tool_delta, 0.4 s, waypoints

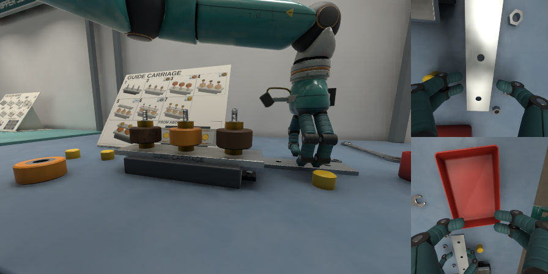R 370 -18 146, -1 100 -6, -26 -6 -96, 46, tips 0 -32 130, 12 31 130, -12 31 131. L 190 84 283, 1 100 1, 27 -1 96, 55, tips 0 37 133, 12 -35 135, -12 -35 135. Base. Camera 102, 0 14 99, 100 0 0

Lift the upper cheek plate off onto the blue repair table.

R499500500500500500499t500500500i500499500m500501500 L541501494500501499503t500502503i500498503m500499502 B500500500
